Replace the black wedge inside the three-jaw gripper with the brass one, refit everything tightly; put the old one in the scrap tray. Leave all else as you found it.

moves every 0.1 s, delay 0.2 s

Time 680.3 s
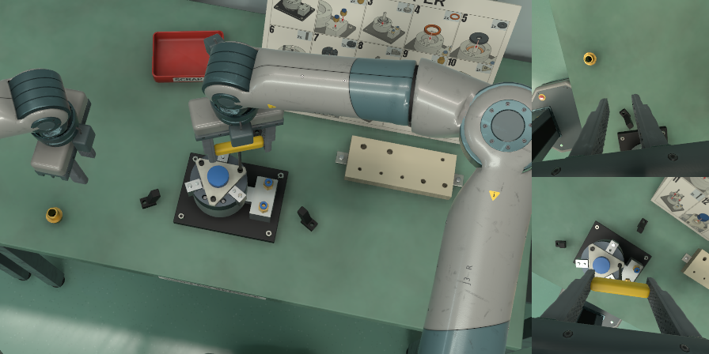C572 R492782355500600500599500511079e572700330 L426796352500600500519500598035e350719315

R501499499500575500500
R501499499500575500500
R501499498500573500500
R501502498500555500500
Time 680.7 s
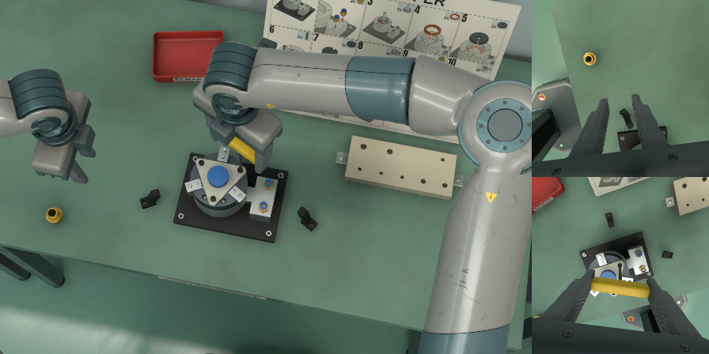C572 R492782355500600500572500431079e570693328 L426796352500600500519500598035e350718315

R501506499500532500500
R501506499500512500500
R501504499
hold
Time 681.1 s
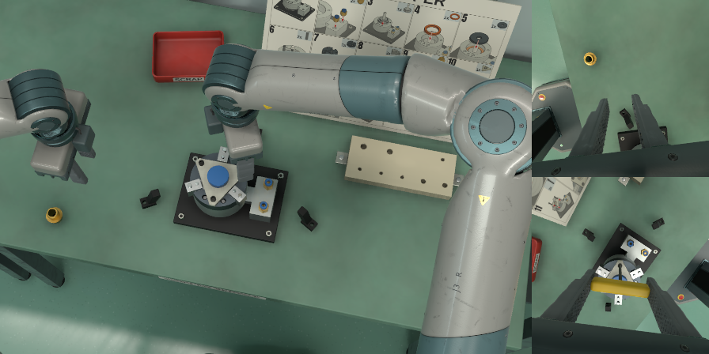C572 R492783355500600500523500403079e567688326 L426796352500600500519500598035e350718315

hold
R501501499500475500500
R501501499500450500500
R501501499500430500500
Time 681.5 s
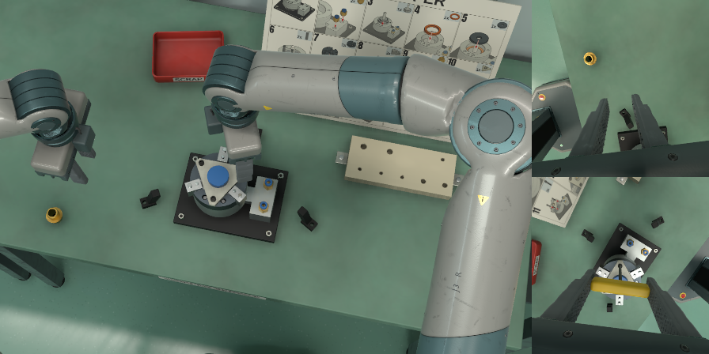C572 R492784355500600500520500402079e567688326 L426796352500600500519500598035e350718315

R501501499500424500500
R501501499500424501500e508522507
R501501499500425501500
R501501499500426501500
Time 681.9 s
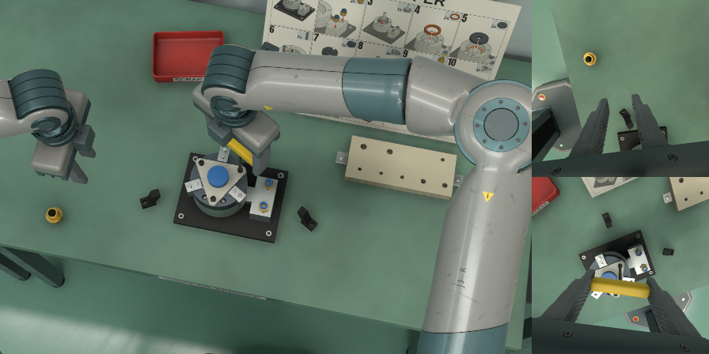C572 R492784355500600500576499435079e569694328 L426797352500600500519500598035e350719315

R501501499500426500500
R501501499500426500500
R501501499500426500500
R502501499500426501500
